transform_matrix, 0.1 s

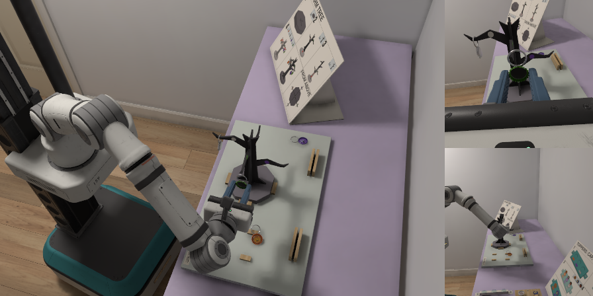R 650 25 985, -16 96 -24, 99 16 -2, 30. Base. Camera 947 -516 1915, -33 53 -78, 88 47 -6
matrix: -0.015 0.988 -0.157 0.650 0.245 0.155 0.957 0.025 0.970 -0.024 -0.244 0.985; gripper: 0.030
base: 0.000 0.000 0.000

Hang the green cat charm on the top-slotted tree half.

matrix: -0.037 0.981 -0.188 0.640 0.207 0.192 0.959 0.033 0.978 -0.003 -0.211 0.981; gripper: 0.022
